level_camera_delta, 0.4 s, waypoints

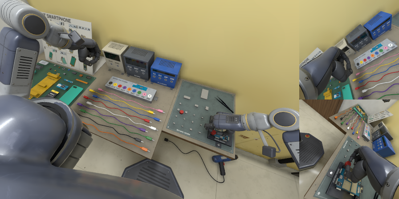R 285 527 182, -3 100 2, -92 -3 38, 5, tips 19 32 107, 18 61 109, 7 44 65, -9 41 58, -21 40 52. L -230 330 408, 0 100 0, -38 0 -93, 0, tips 18 -42 103, 19 -52 106, 6 -45 62, -10 -43 55, -22 -42 51. Base. Camera 567, 0 83 56, 100 0 0

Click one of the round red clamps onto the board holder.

R505502498499500500495t501521487i505478484m500501498r499501499l500500500 L500500501500500500501t500504501i501497501m500500504r500501503l501502502 B500500500
